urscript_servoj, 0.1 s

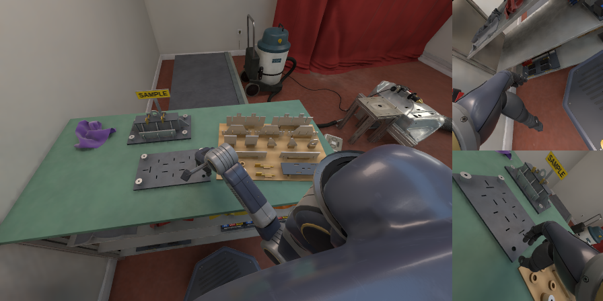R joints -16 5 1 116 -7 -84 9, 439 -122 935, 1 -1 -100, 100 8 1, 33, tips 15 23 124, 24 70 126, 6 71 125, -9 41 66, -22 39 59. L joints -26 -31 8 37 17 30 4, 91 271 522, 0 0 -100, -100 0 0, 96, tips 15 12 123, 21 -106 124, 4 -106 125, -13 -107 122, -28 -104 102. Torso joints 651. Base. Head -28 52. Camera 97 -35 1505, 54 -29 -79, -47 -88 0
servoj([-0.2810, 0.0833, 0.0188, 2.0241, -0.1218, -1.4581, 0.1570]) # right
rq_move(167) # right
set_thumb([0.015, 0.023, 0.124]) # right
set_index([0.024, 0.070, 0.126]) # right
set_middle([0.006, 0.071, 0.125]) # right
set_ring([-0.009, 0.041, 0.066]) # right
set_little([-0.022, 0.039, 0.059]) # right
servoj([-0.4562, -0.5468, 0.1338, 0.6428, 0.2906, 0.5297, 0.0661]) # left
rq_move(0) # left
set_thumb([0.015, 0.012, 0.123]) # left
set_index([0.021, -0.106, 0.124]) # left
set_middle([0.004, -0.106, 0.125]) # left
set_ring([-0.013, -0.107, 0.122]) # left
set_little([-0.028, -0.104, 0.102]) # left
set_torso([0.651])
set_base([0.000, 0.000, 0.0000])
set_head([-0.4887, 0.9139])

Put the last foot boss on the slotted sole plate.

servoj([-0.1936, -0.0133, 0.0943, 2.0997, -0.0287, -1.4321, 0.0361]) # right
rq_move(166) # right
set_thumb([0.015, 0.022, 0.124]) # right
set_index([0.024, 0.071, 0.125]) # right
set_base([0.000, 0.000, -0.0001])
set_head([-0.4867, 0.9139])
